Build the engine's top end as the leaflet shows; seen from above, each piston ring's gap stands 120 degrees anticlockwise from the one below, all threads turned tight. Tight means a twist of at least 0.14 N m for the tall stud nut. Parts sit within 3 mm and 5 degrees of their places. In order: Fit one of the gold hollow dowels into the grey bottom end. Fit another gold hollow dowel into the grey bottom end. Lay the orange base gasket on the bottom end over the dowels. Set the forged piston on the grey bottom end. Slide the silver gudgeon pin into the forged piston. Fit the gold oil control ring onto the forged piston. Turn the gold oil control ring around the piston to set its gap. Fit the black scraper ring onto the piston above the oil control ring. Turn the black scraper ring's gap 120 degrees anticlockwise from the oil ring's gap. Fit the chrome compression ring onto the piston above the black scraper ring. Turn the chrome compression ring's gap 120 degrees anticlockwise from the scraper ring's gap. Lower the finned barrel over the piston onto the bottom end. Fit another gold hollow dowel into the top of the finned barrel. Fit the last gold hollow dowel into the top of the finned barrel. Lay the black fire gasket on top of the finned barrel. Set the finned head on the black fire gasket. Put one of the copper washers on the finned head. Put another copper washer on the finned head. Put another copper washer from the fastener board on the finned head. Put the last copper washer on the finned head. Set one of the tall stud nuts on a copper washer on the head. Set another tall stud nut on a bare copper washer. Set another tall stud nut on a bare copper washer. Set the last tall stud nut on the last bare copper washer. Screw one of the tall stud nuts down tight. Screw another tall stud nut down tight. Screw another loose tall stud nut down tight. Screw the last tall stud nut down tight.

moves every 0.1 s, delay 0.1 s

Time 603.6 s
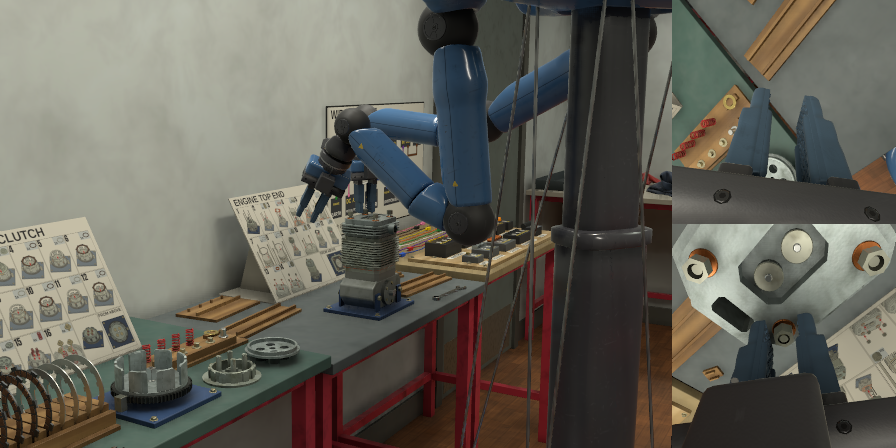C509 R515579788500600500409500459021e583520745 L480570709457585530590542509022e561562653

R500500500500500500500
hold
hold
hold
R500500500500513500500
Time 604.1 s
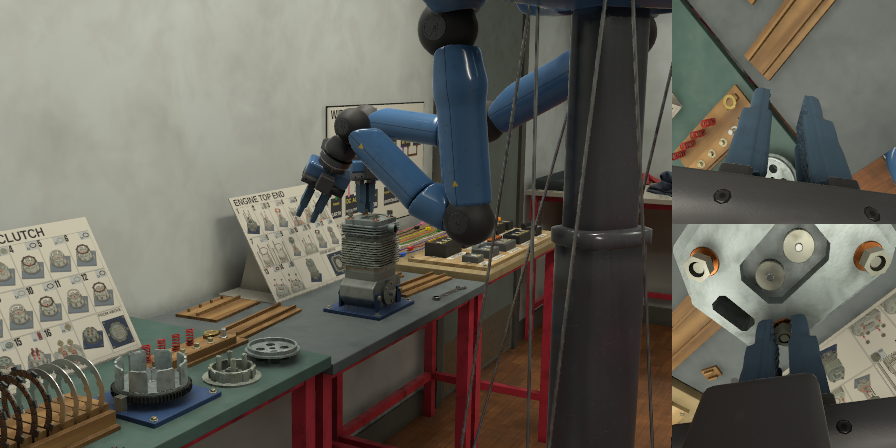C509 R515579788500600500409500459012e583520745 L480570709457585530590542509022e561562653

R500500500500536500500
R500500500500551500500
R500500500500556500500
R500500500500557500500
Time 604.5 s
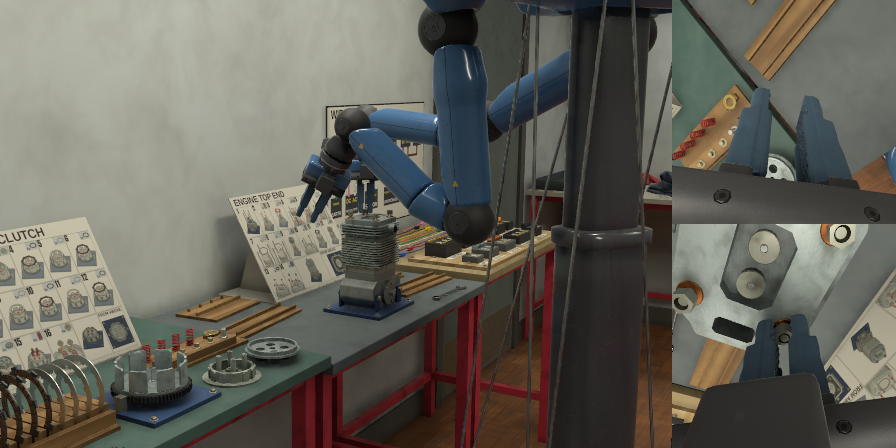C509 R515579788500600500400500505012e583520745 L481570709457585530590542509022e561562653

R500500500500557500500
R500500500500557500500
R500500500500556500500
R499500500500556500500
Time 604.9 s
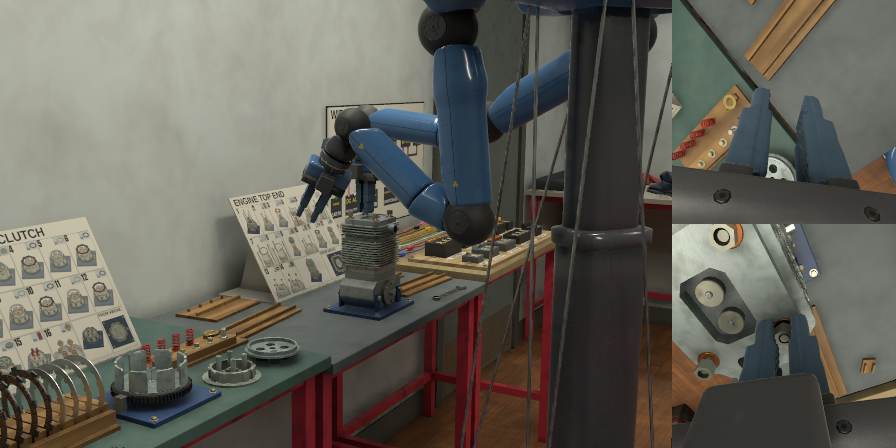C509 R516579788500600500440500580012e583520745 L481570709457585530590542509022e561562653

R499500500500557500500
R499500500500557500500
R499500501500557500500
R499500501500557500500
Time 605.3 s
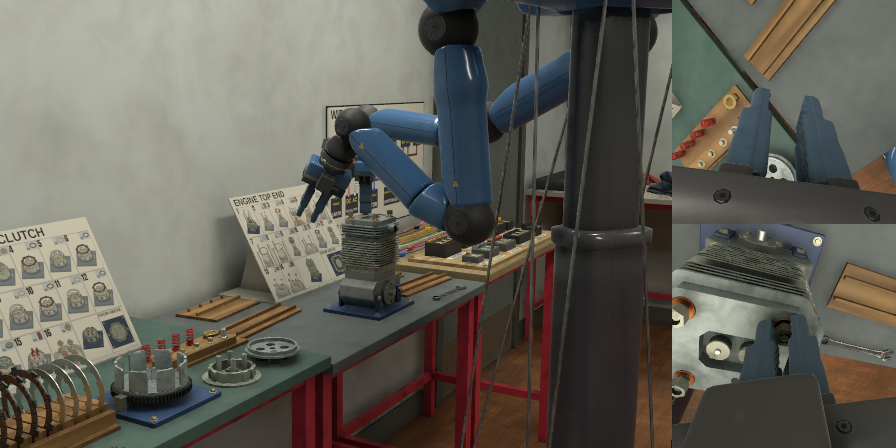C509 R516579788500600500522500597012e583520745 L481569709457585530590542509022e561562653

R499500501500556500500
R499500501500556500500
R499500501500557500500
R500500501500557500500
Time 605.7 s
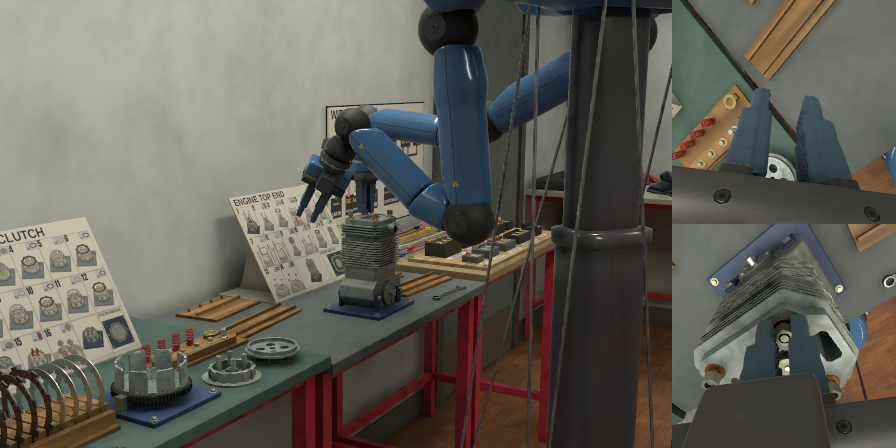C509 R516579787500600500589500546012e583520745 L481569709457585530590542509022e561562653

R500500501500557500500
R500499501500557500500
R500499501500557500500
R500499501500557500500
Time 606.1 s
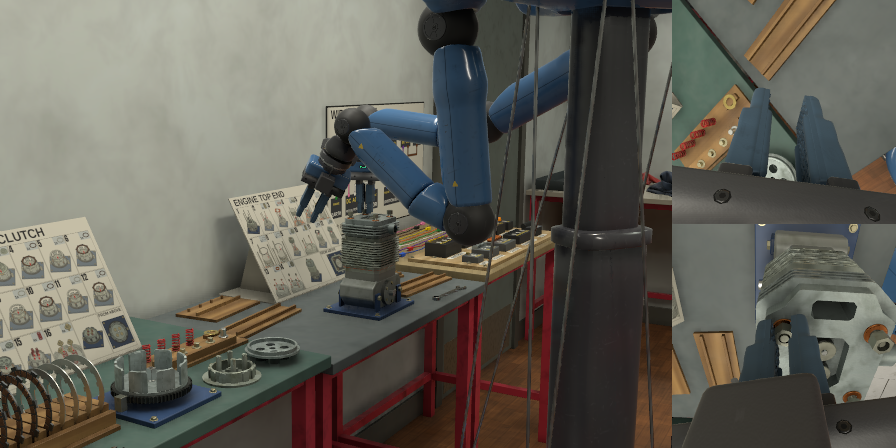C509 R515579787500600500592500461012e583520745 L480570709457585530590542509022e561562653

R500499501500556500500
R500499501500557500500
R501499501500557500500
R501499501500544500500
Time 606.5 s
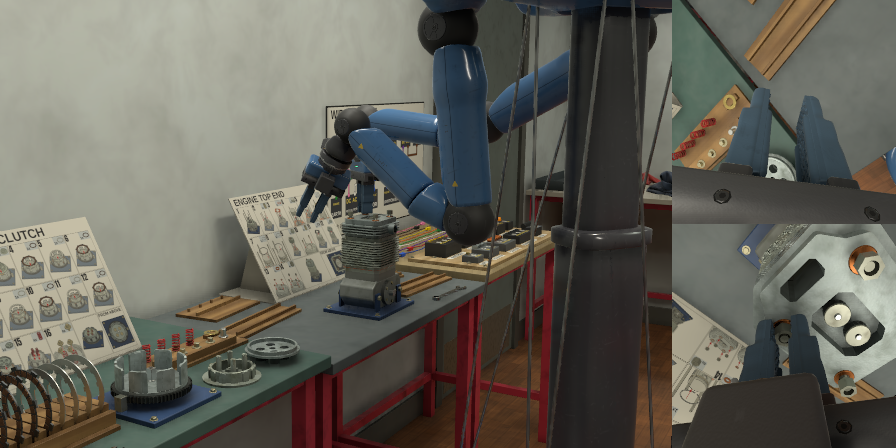C509 R515579788500600500529500404012e583520745 L480570709457585530590542509022e561562653

R501499501500520499500
hold
R501499500500500500500
hold
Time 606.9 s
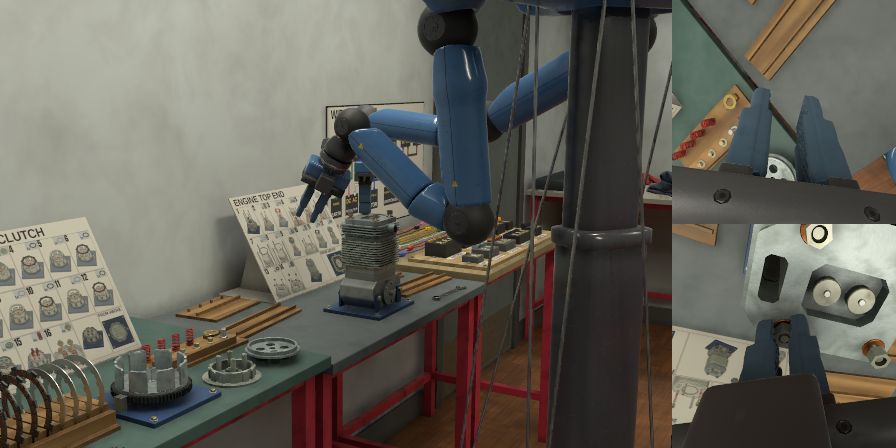C509 R515579788500600500490500401012e583520745 L480570709457585530590542509022e561562653

hold
R501499500500500500510
R501499500500500500509
hold
hold
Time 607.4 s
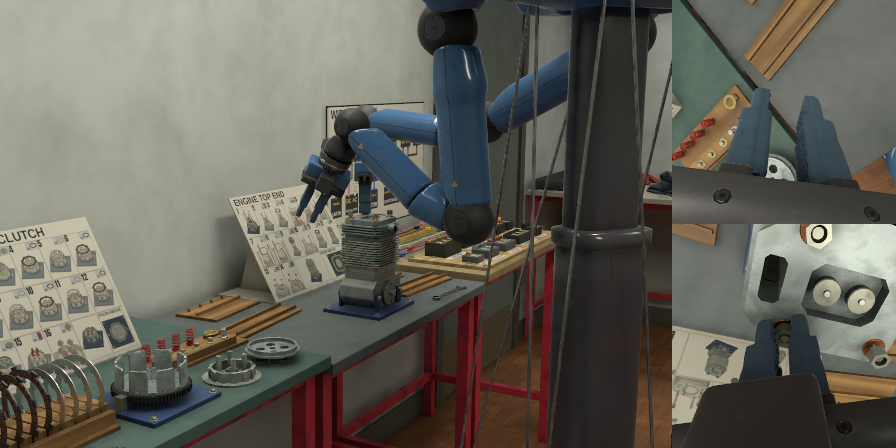C509 R515579788500600500490500401016e583520745 L480570709457585530590542509022e561562653

R500500500500487500500
R500501500500464500500
R500501500500448500500
R500500500500444500500
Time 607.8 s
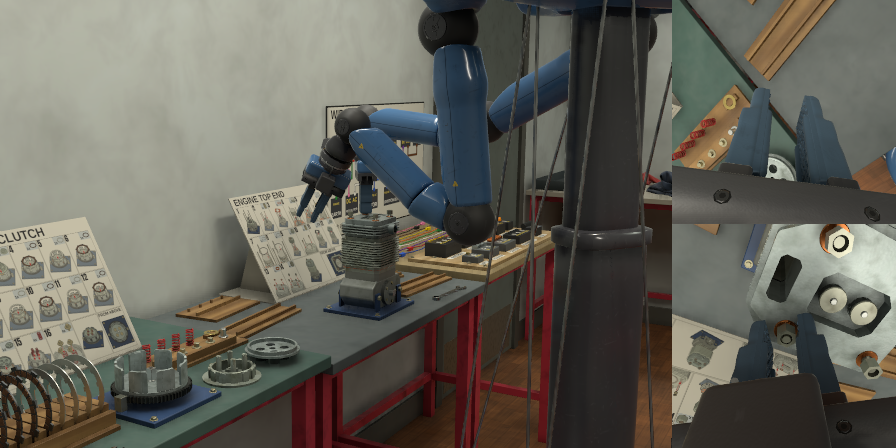C509 R516579788500600500516500401021e583520745 L481570709457585530590542509022e561562653

R500499500500443500500
R500500499500443500500
R500500499500443500500
R500500500500444501500
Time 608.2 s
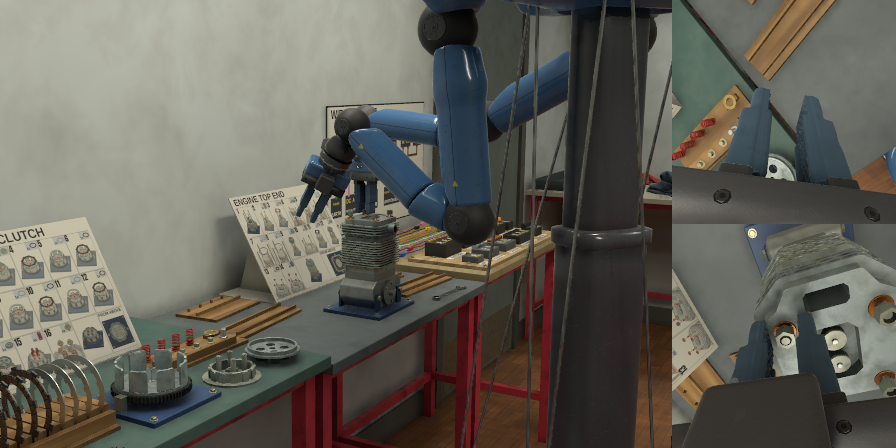C509 R515579788500600500579500439021e583520745 L480570709457585530590542509022e561562653

R500499500500443501500
R500499500500443500500
R500500500500444500500
R500500500500444500500
